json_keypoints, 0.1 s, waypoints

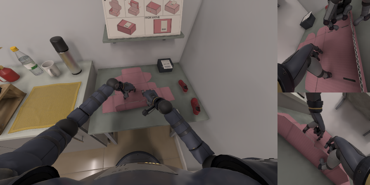R 506 -70 57, 32 14 -94, 86 38 35, 26, tips 15 18 111, 16 74 110, 6 44 73, -10 40 65, -21 39 59. L 581 38 15, 1 0 -100, -64 77 -1, 57, tips 14 3 124, 12 -94 125, 6 -44 69, -10 -40 62, -21 -39 56. Base. Head -3 54. Camera 117 -4 672, 59 -3 -81, -5 -100 0
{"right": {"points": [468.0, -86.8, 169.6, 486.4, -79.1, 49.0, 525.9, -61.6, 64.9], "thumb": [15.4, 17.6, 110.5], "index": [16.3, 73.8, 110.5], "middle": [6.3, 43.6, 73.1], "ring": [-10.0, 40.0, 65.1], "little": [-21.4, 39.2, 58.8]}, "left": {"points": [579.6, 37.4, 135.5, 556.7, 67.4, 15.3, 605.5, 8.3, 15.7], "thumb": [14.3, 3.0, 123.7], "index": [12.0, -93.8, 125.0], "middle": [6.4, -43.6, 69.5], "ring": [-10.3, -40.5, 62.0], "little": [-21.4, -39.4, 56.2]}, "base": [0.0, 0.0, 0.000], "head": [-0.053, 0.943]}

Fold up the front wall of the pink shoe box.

{"right": {"points": [505.3, -80.6, 161.5, 522.0, -73.5, 40.3, 564.8, -55.2, 57.4], "thumb": [15.4, 14.7, 106.5], "index": [16.3, 77.8, 107.5], "middle": [6.3, 43.6, 74.5], "ring": [-10.1, 40.3, 66.4], "little": [-21.6, 39.5, 59.2]}, "left": {"points": [575.1, 40.3, 111.3, 555.4, 64.1, -8.6, 594.2, 16.9, -8.7], "thumb": [15.3, -3.1, 124.7], "index": [15.0, -89.9, 126.0], "middle": [6.4, -43.6, 69.8], "ring": [-10.4, -40.6, 62.1], "little": [-20.9, -39.4, 56.2]}, "head": [-0.071, 0.951]}
